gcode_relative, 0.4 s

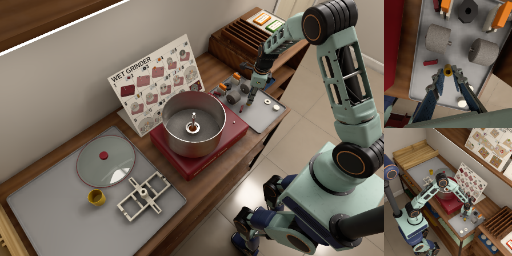R 472 -196 59, -1 0 -100, 52 -85 -1, 23. Base. Camera 158 552 926, 37 -40 -84, -69 -72 4

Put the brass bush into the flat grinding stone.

G91 G1 X4.8 Y50.6 Z67.8 A0.0 B0.0 C0.0 S12.4
